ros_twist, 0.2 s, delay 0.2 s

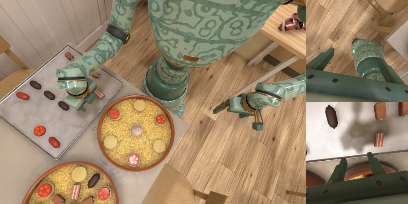R 340 -373 847, 0 1 -100, -93 36 0, 52. L 301 217 890, 0 -1 -100, 0 -100 1, 110. Base. Camera 554 -181 1518, -36 10 -93, -12 98 15

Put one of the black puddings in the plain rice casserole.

right_twist: {linear: {x: -0.040, y: -0.233, z: -0.044}, angular: {x: -0.03, y: 0.02, z: -0.15}}
right_gripper: {position: 0.052}
left_twist: {linear: {x: 0.000, y: 0.000, z: 0.000}, angular: {x: 0.00, y: 0.00, z: 0.00}}
left_gripper: {position: 0.110}
cmd_vel: {linear: {x: 0.000, y: 0.000}, angular: {z: 0.00}}
